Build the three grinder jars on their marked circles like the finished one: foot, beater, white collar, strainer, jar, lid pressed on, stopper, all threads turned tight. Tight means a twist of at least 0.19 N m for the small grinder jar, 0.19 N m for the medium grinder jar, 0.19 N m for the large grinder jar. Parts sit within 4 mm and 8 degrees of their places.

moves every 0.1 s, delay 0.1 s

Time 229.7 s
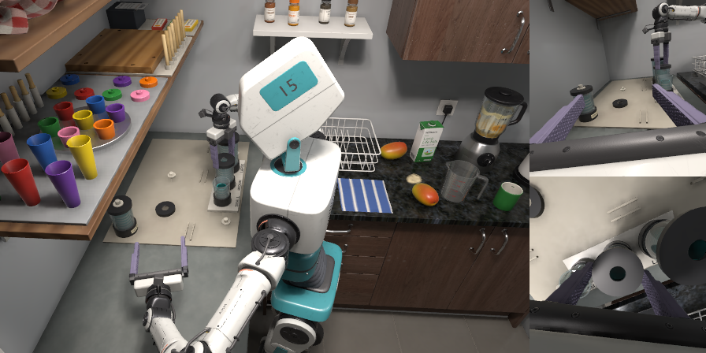C540 R459741560500600500556500583098e528681590 L421731444480500598598500520128e471688328

hold
R500494500
R500483500
R499482500
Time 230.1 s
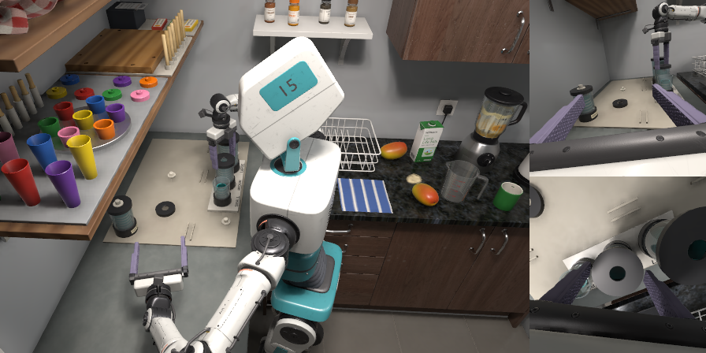C540 R459739561500600500556500583101e528681590 L421731444480500598598500520128e471688328

hold
R500500500500500500460
R500502500500500500460
R500502501500500500460
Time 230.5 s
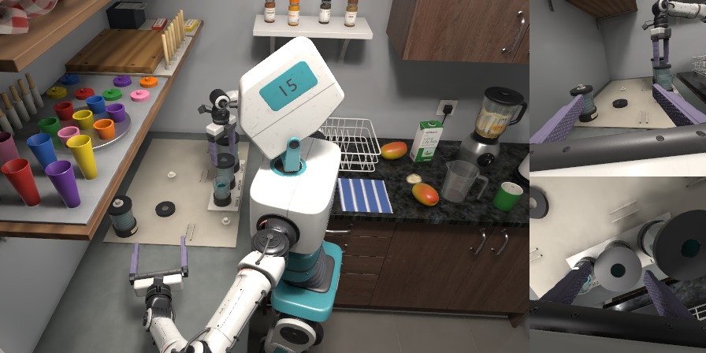C540 R459736560500600500556500583101e527680590 L421731444480500598598500520128e471688328

R500501500500500500460
R501500500500501500469
hold
hold
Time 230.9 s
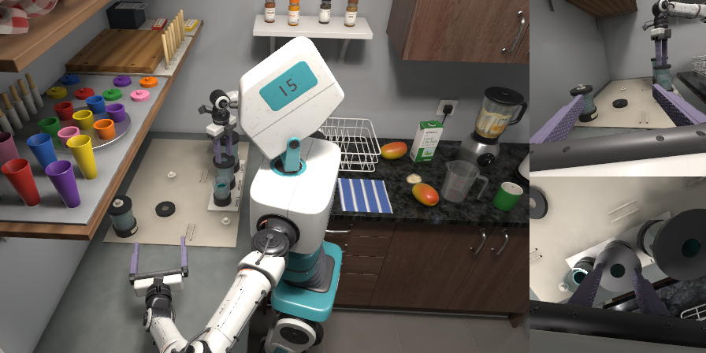C540 R459736561500600500557500583044e527680590 L421731444480500598598500520128e471688328

hold
hold
hold
R499505500
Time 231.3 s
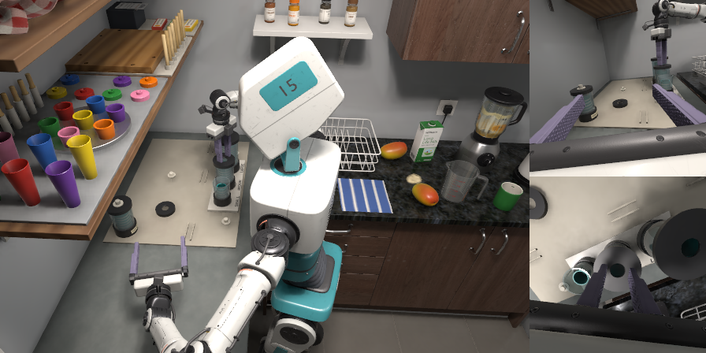C540 R459736561500600500557500582040e527680590 L421731444480500598598500520128e471688328

R499510500
R500512500
R501515500
R501519500
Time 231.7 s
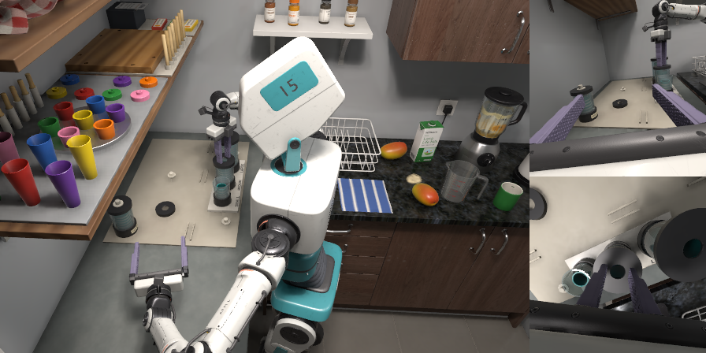C540 R459738561499600501557500582040e528681590 L421730443480500598598500520128e471688328

R501522500
R501523500
R501523500499499499500
hold
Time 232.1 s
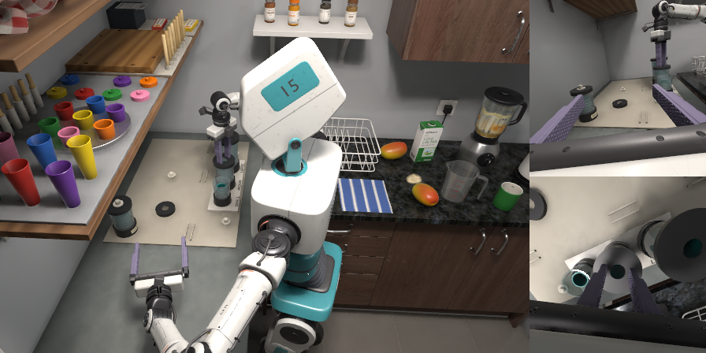C540 R459738561499600501557500583040e528681590 L421730443480500598598500520128e471688328

hold
R501511500
R499498499e500497500
R492487495499498500500e491492498
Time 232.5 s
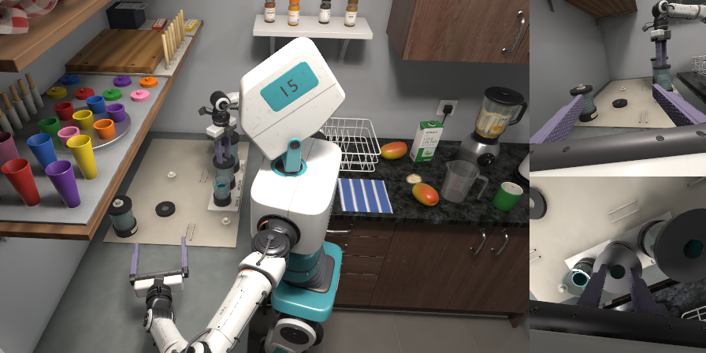C540 R459738561500600500556500583040e527681590 L421731444480500598598500520128e471688328

R484478489500496501540e482488496
R472484482501494501540e468490492
R462494476500493500540
R458502474500493500540
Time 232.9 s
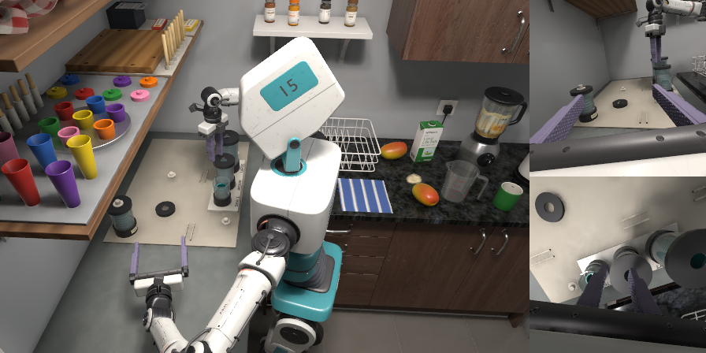C540 R450731554500600500550500586040e519677588 L421730444480500598598500520128e471688328

R458506474500492500540
R459509474500492501538
R458510474500492501500
R458513475500493501500
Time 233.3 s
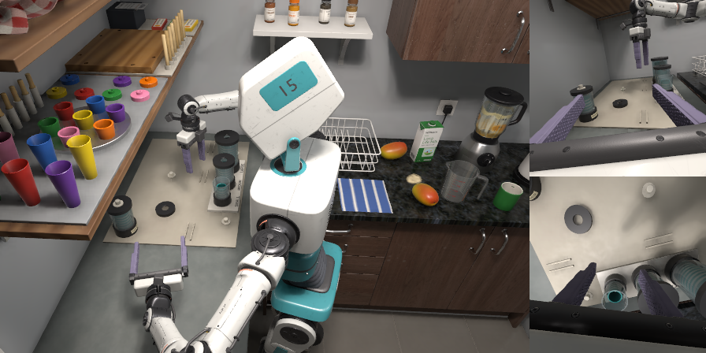C540 R431734543500600500540500592080e499677579 L421730444480500598598500520128e472688328

R460516475500493501500
R462520476500493501500
R463525478500493501500
R467531480500493501500
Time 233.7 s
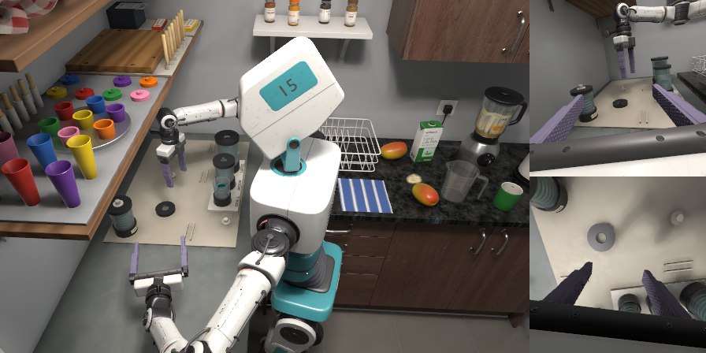C540 R414742531501600500529500596095e483679566 L421731444480500598598500520128e471688328

R471536483500494501500
R478540487500495501500
R485541492501496502500
R491536496500497502500
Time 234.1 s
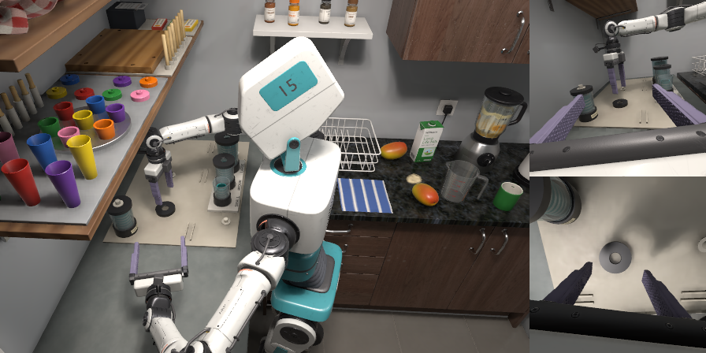C540 R403758524501600500521500598095e473686552 L421731444480500598598500520128e471688328

R496528499500497501500
R499516500
hold
hold
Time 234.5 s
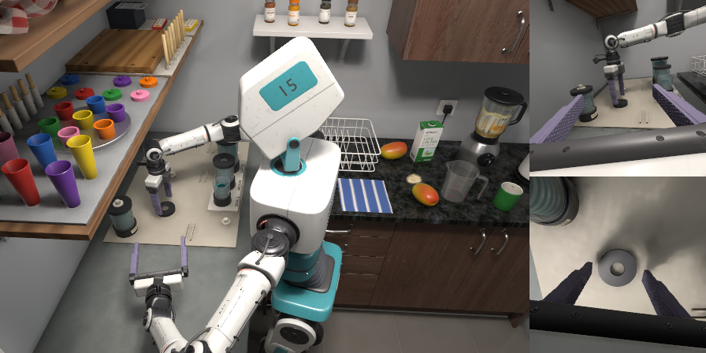C540 R401768523500600500517500598095e471693549 L421731444480500598598500520128e471688328

hold
R500506500500499500500
R500512500
R501514500
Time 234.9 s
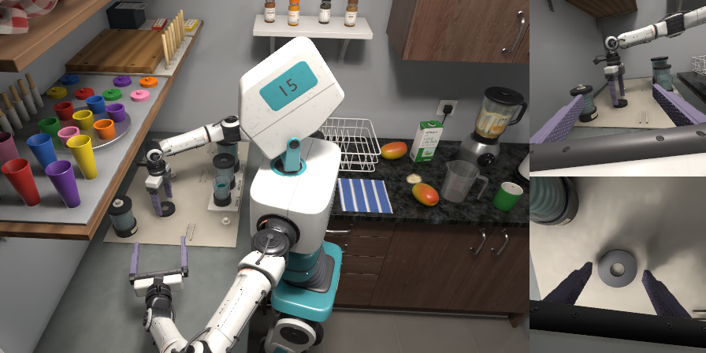C540 R401770523500600500517500599095e471693549 L421731444480500598598500520128e471688328

R501512500
R500509500
R499505499500500500478
R500502499500501500500
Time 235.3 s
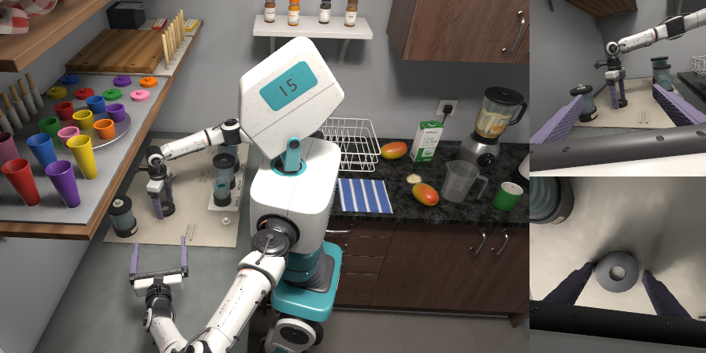C540 R401775523500600500517500599095e471696548 L421731444480500598598500520128e471688328

R500501500500502500500
R500500501
hold
hold
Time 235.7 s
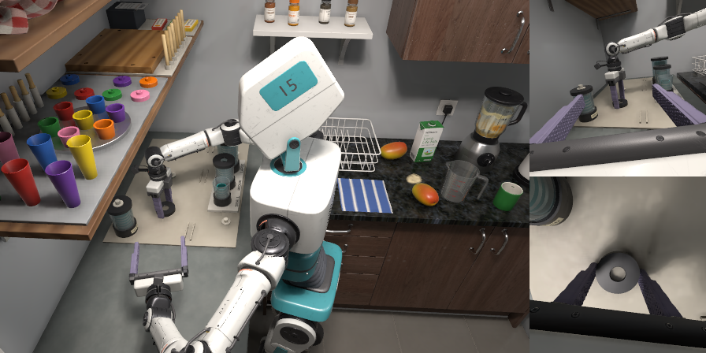C540 R401775523500600500518500598077e471696548 L421731444480500598598500520128e471688328

hold
R500500500500500500495
hold
hold
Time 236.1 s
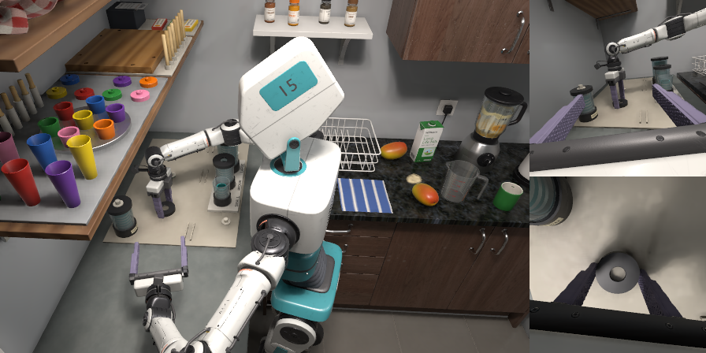C540 R401775523500600500518500598077e471696548 L421731444480500598598500520128e471688328

R501487500500498500500
R503472501500496500500
R511462502500493500500
R521460504500489500500
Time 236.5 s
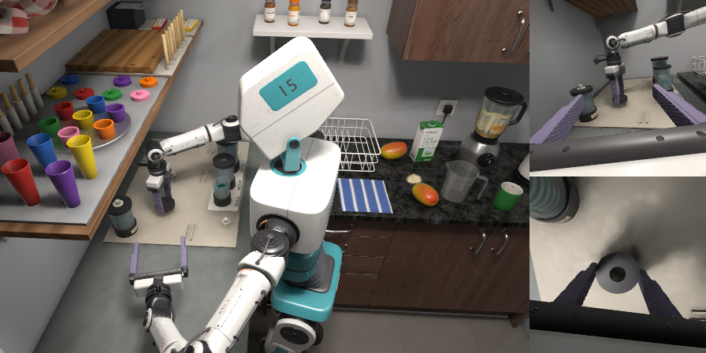C540 R402767523500600500514500599077e472693550 L421731444480500598598500520128e471688328

R530462506500486499500
R537466507499485499500
R541471508499484499500
R544476508500483499500
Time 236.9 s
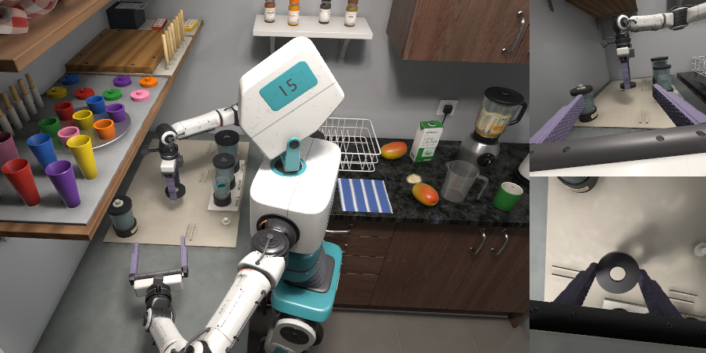C540 R416751526498600500493500600077e480685563 L421731444480500598598500520128e471688328

R545479508500483498500e528488525
R546482509500482498500e532489525
R546484509500482499500
R546486509500482499500
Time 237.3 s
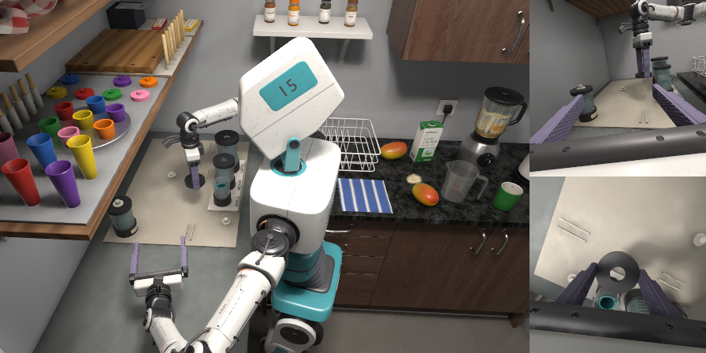C540 R436742530499600500466499594077e494680576 L421731444480500598598500520128e471688328

R545491508500483498500
R542497507500484498500
R531505506500487499500
R520512504499492499500
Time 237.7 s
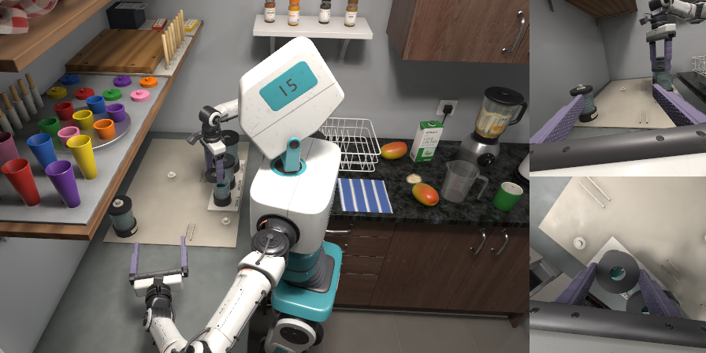C540 R455738534499600500444499583077e508679584 L421731444480500598598500520128e471688328

R509513502500496499500
R502509501
R500504500
hold
